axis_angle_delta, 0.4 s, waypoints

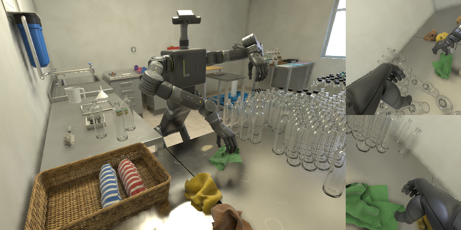R 524 -161 90, 3 0 -100, 99 16 3, 57, tips 15 12 124, 21 83 125, 4 84 125, -13 83 121, -27 85 109. L 439 149 383, 0 0 -100, -92 39 0, 51, tips 15 -14 124, 21 -80 125, 4 -80 125, -13 -81 122, -27 -83 110. Base. Camera 1037 -816 604, -77 52 -38, 57 82 -4

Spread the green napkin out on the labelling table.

right position: 2.0 -3.3 0.2; rotation: 0.01 0.01 -1.00 6.9; gripper: 5.5; thumb: 0.0 0.1 0.0; index: 0.0 -0.1 0.0; middle: 0.0 -0.2 0.0; ring: 0.0 -0.1 0.0; little: 0.0 0.0 0.0
left position: 0.0 0.0 0.0; rotation: 0.84 -0.53 -0.09 0.1; gripper: 5.1; thumb: 0.0 0.0 0.0; index: 0.0 0.0 0.0; middle: 0.0 0.0 0.0; ring: 0.0 0.0 0.0; little: 0.0 0.0 0.0
base: 0.0 0.0 0.0
